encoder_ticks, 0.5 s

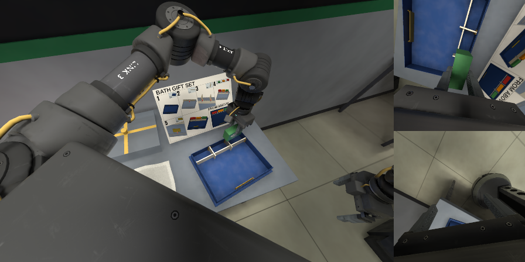R joints 104 58 -119 126 -72 -3 66, 400 -375 166, 0 0 -100, -100 0 0, 110. L joints 101 1 -115 85 -66 14 -40, 533 36 175, -1 0 -100, 56 83 0, 34. Torso joints 797. Base. Head 25 54. Camera 117 31 683, 53 25 -81, 42 -91 0
3237,2712,697,3486,1226,2009,2794,110,3198,2061,739,3015,1294,2202,1596,34,797,0,0,2048,2332,2665

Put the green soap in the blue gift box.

3237,2713,697,3488,1226,2008,2795,110,3120,1969,665,2783,1343,2239,1447,31,798,0,0,2048,2332,2665
